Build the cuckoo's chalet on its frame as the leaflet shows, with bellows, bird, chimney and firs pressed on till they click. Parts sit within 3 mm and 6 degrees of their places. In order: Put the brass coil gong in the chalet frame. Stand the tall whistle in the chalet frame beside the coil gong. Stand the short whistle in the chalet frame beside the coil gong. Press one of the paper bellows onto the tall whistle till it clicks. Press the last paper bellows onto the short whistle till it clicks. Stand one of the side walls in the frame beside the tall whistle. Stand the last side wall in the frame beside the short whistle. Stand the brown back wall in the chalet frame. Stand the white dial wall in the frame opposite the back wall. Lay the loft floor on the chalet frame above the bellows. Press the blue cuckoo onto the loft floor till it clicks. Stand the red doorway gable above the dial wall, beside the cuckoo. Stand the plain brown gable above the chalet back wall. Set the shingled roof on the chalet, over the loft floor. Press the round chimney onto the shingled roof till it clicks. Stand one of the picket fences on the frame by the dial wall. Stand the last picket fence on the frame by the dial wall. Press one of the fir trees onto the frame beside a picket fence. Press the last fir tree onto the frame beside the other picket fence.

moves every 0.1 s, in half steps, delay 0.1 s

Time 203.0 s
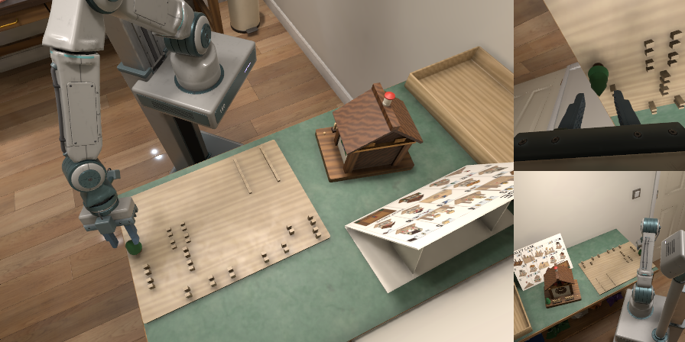C560 R408689313506593463599500514042e426570391

R502534501
R500534500
R500524500
hold
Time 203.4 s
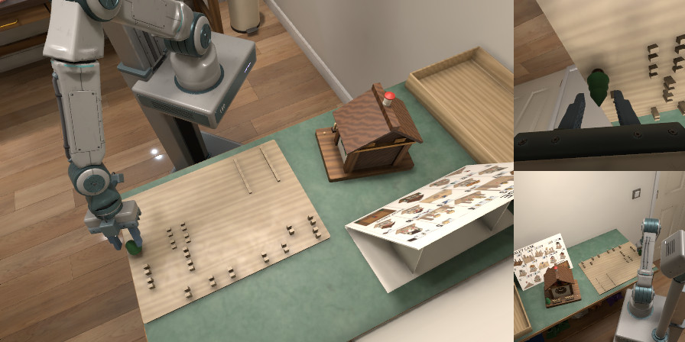C560 R408694313506593463599500514042e424573388

hold
hold
R500500500500500500460
R500500500500500500460
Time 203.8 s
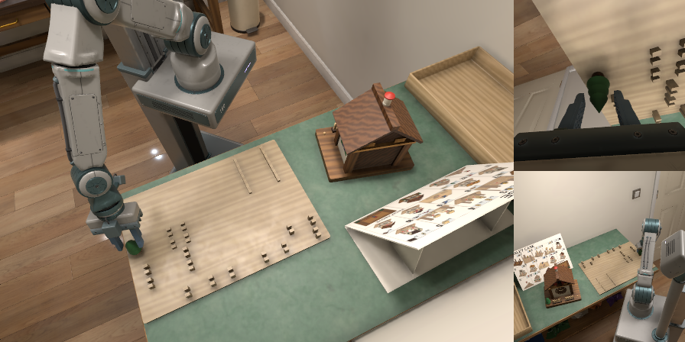C560 R409696313506593463599500514042e423574388

R500500500500500500475
hold
R500496500
R500486500
R500476500
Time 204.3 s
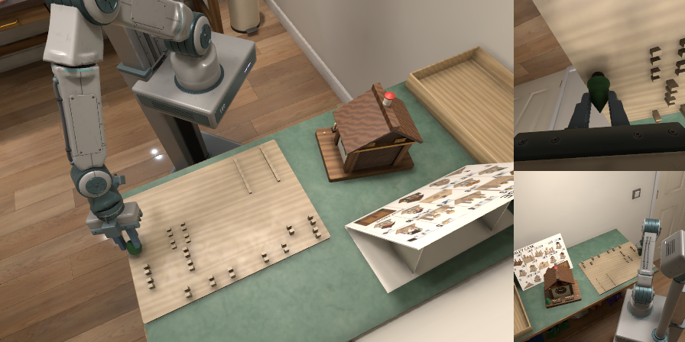C560 R408696313506593463599500514024e423574388

R500472500
R500480500
R500490500
hold
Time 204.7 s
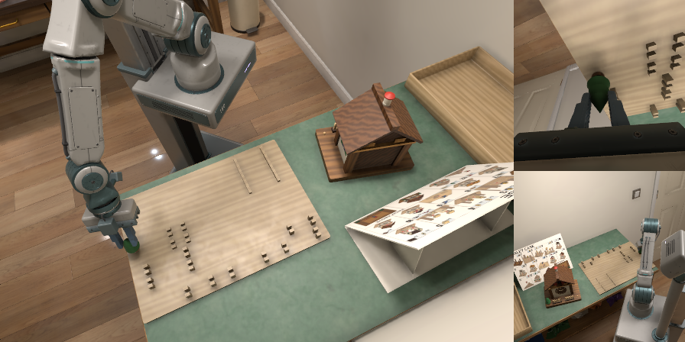C560 R408691313506593463599500514024e425571390

hold
hold
R512478508
R530458517
R561454532
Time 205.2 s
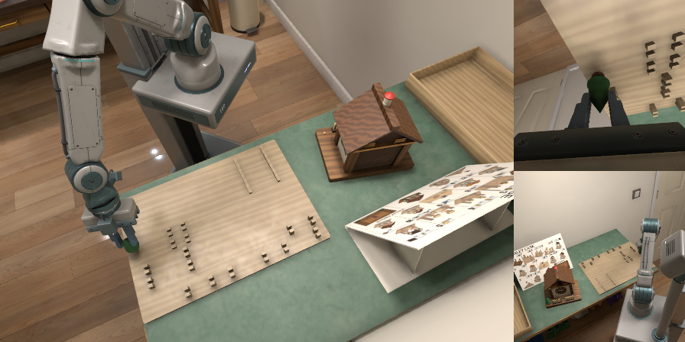C560 R409690313506593463599500514024e426570391

R589470544
R614486552
R625494557
R631498558
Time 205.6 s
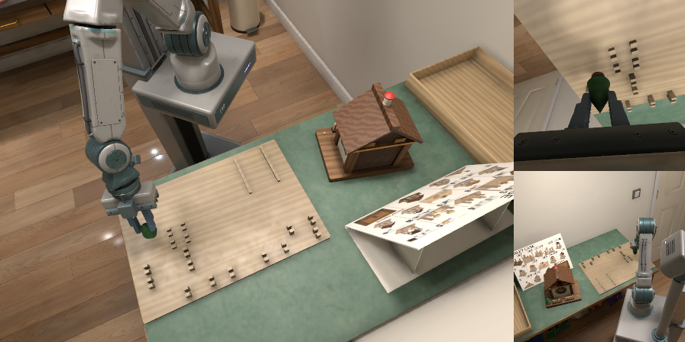C560 R425683321506593463599500514024e436562399

R630498560
R630498562
R629498564
R627498566
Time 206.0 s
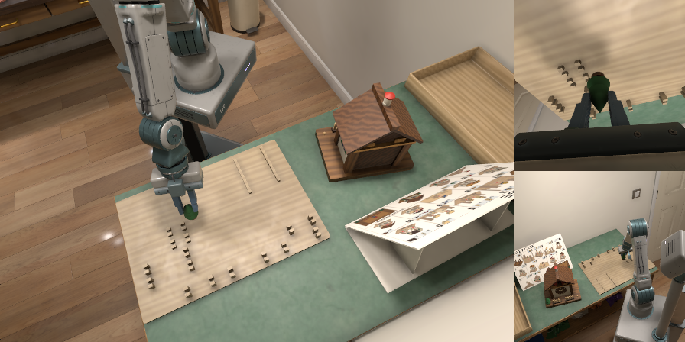C560 R451682333505593463599500514024e451558407

R622498568501500498500
R617496571e566492559
R612496574e563494562
R609498577e562496566
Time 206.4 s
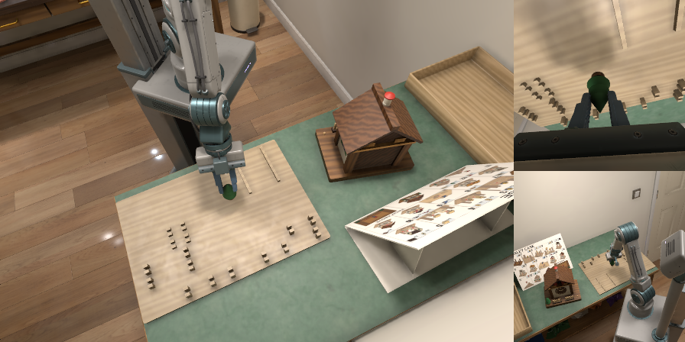C560 R475682346506593463599499514024e466555418

R606498580e561498570
R605498584e555502576
R606498593e550504581
R607498599e547506589
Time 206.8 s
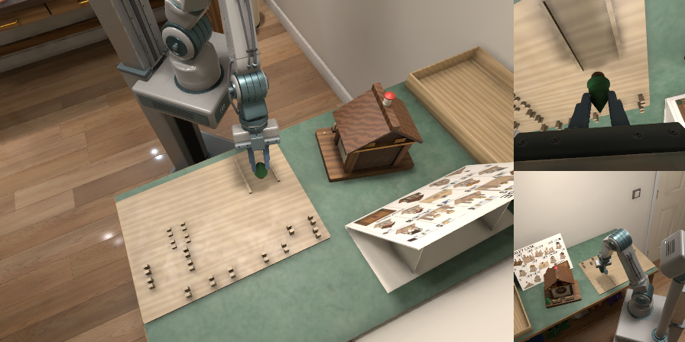C560 R496681361506593463599500514024e478555432

R606498603499500498500e544510592
R603498605e539514595
R601498606e534518593
R599498603e530520585
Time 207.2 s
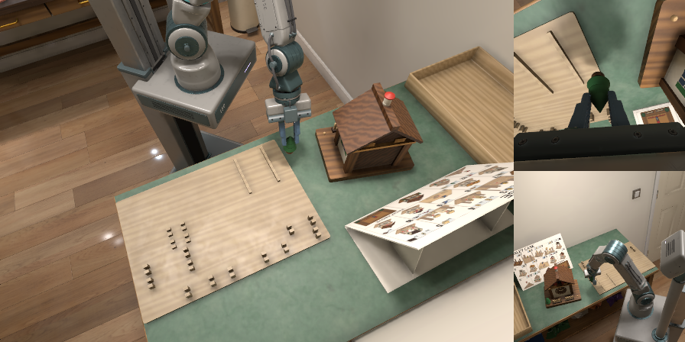C560 R516681381506592462599499514024e487557450

R597502597e528524577
R586510577e533528557
R574524548e543534533
R553532517e546532507
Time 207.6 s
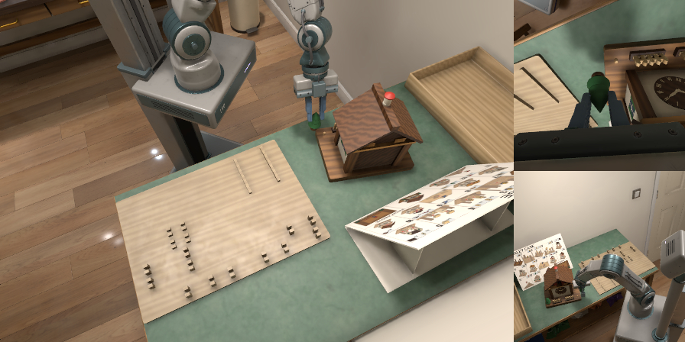C560 R535681400506592462599499514024e493562466

R529534492e539526488
R511524484e524514482
hold
R499502498500500500500
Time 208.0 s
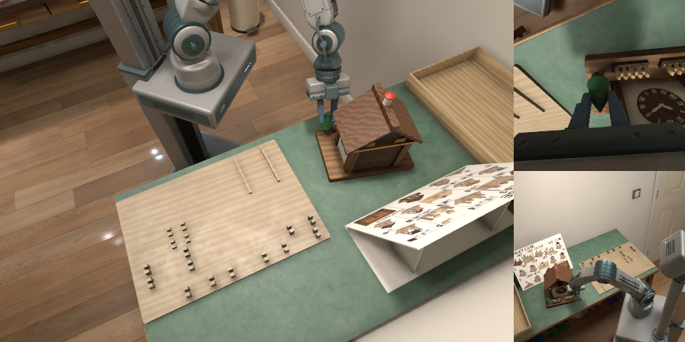C560 R543688401506592462599499514024e500567466

hold
hold
R501510498502500501500
R499518496502502499500
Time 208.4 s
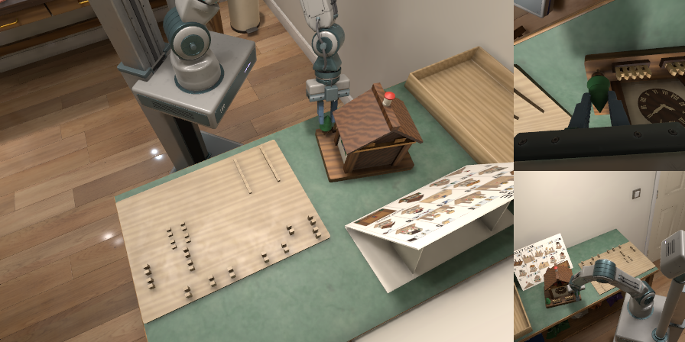C560 R543688400506592462599499514024e501567465

R501524496
R499522498
R499518502
R500516500
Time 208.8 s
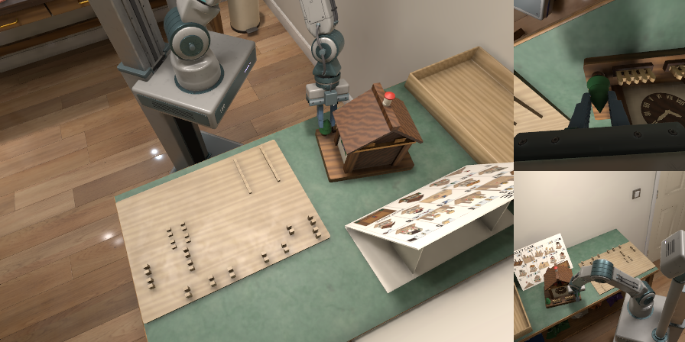C560 R543692400506593463599499513024e503569463

R500516500
R498520499502500501500
hold
hold
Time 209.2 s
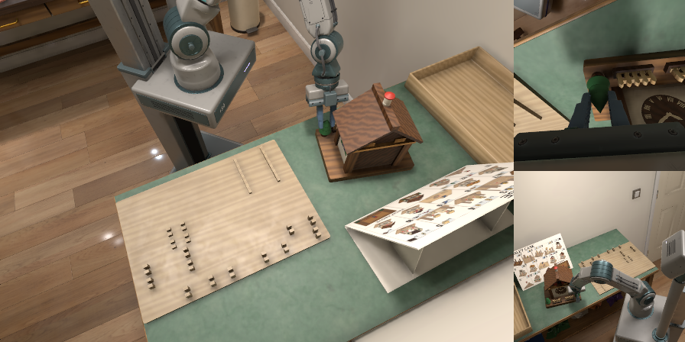C560 R543692400506593463599498513025e504569464

R499508498
R499498498
R499494498
hold
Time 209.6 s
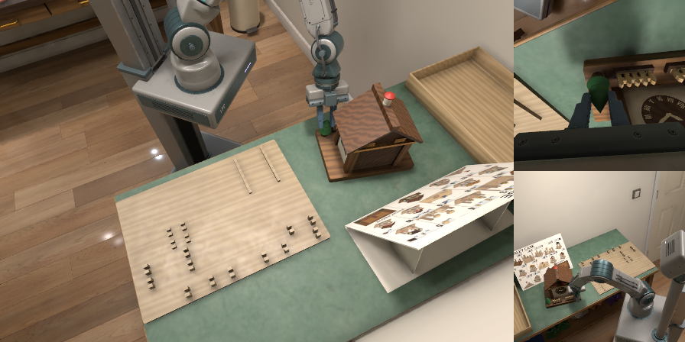C560 R543692400506593464599499513025e504569463

hold
R500494500
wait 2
R500498500
R500502500498500499510
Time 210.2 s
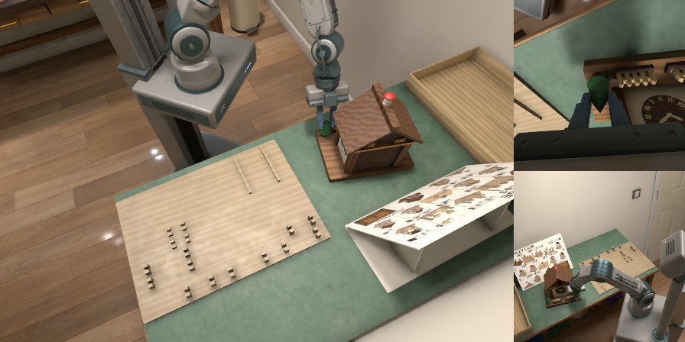C560 R543692400506593464599499513024e504569463

R500502500498500499507
R499500504
R496482515
R494462527
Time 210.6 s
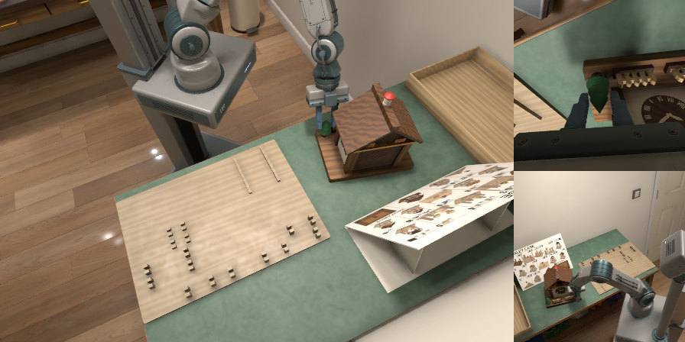C560 R543692400506593463599499513031e504569463

R493436540
R494418544
R493402546
R492396543
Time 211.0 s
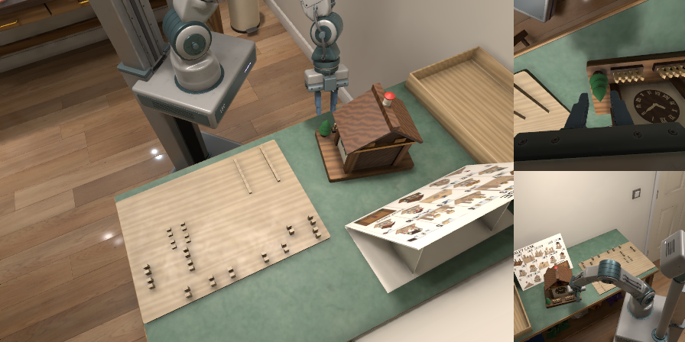C560 R542681407506593463599499513031e493563470

R493402538
R493416531
R496436522
R498454516
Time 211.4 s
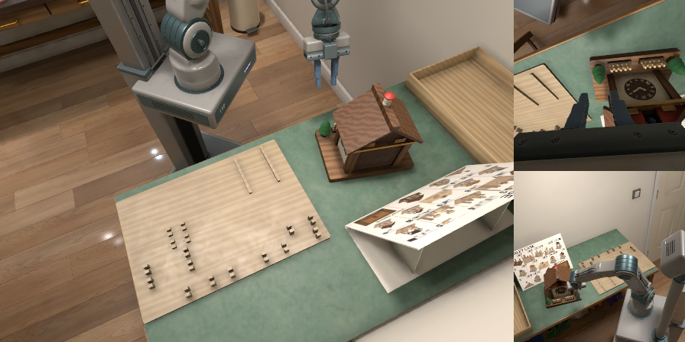C560 R540662415506593463599498513031e476555472

R500476508
hold
R500500500
hold
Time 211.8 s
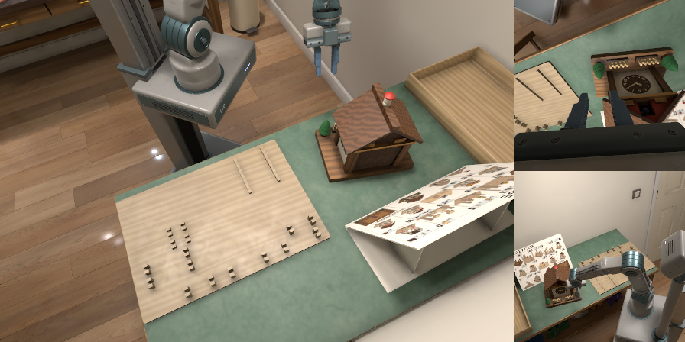C560 R540656417506593463599499513031e471553471

hold
hold
hold
hold
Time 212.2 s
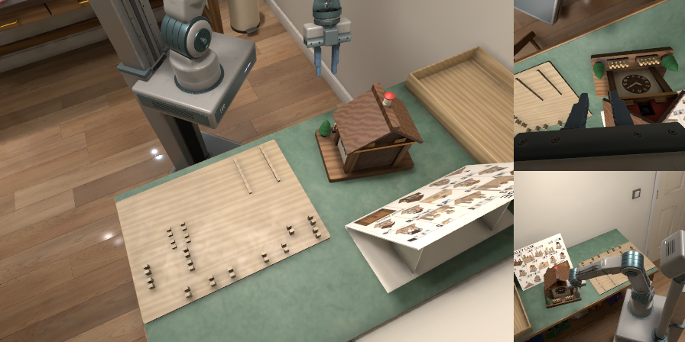C560 R540656417506593463599499513031e471553471

hold
hold
hold
hold
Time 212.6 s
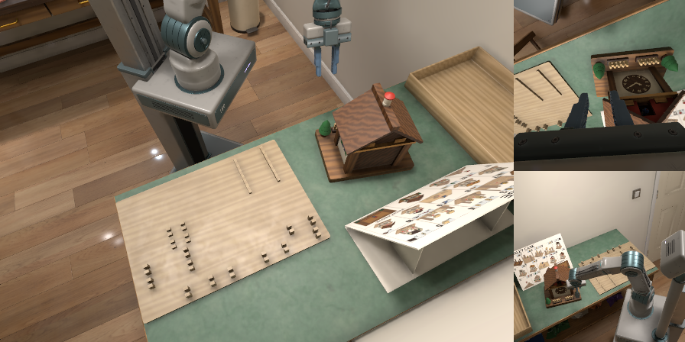C560 R540656417506593463599499513031e471553471

done
